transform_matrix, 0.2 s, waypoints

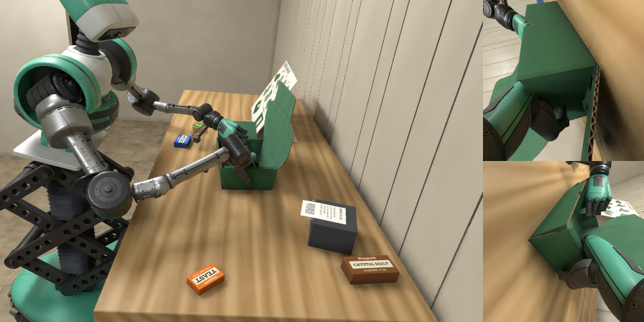R 586 -114 24, 43 11 -89, -13 99 6, 7, tips 13 42 122, 21 64 124, 3 64 124, -12 64 121, -27 64 109. L 594 126 46, 89 7 -45, -13 99 -10, 0, tips 15 -38 105, 19 -52 108, 6 -45 63, -10 -43 56, -22 -42 51. Base. Camera 489 -1100 589, 6 90 -44, 100 -3 9
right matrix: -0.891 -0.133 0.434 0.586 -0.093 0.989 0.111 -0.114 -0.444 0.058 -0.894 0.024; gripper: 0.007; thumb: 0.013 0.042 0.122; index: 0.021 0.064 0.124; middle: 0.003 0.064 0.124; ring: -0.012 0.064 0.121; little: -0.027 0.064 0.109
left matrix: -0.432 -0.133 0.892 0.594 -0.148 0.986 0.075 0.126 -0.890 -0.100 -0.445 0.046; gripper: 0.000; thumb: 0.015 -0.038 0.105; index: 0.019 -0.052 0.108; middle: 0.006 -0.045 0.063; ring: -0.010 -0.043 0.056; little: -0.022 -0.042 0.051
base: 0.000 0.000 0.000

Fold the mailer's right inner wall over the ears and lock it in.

right matrix: -0.776 -0.123 0.618 0.590 -0.089 0.992 0.086 -0.115 -0.624 0.012 -0.781 0.023; gripper: 0.001; thumb: 0.015 0.060 0.114; index: 0.020 0.052 0.120; middle: 0.004 0.055 0.121; ring: -0.012 0.061 0.120; little: -0.027 0.063 0.108
left matrix: -0.405 -0.130 0.905 0.596 -0.142 0.987 0.078 0.127 -0.903 -0.097 -0.418 0.041; thumb: 0.017 -0.054 0.094; index: 0.022 -0.037 0.097; ring: -0.010 -0.044 0.056; little: -0.021 -0.041 0.051
base: 0.000 0.000 -0.001
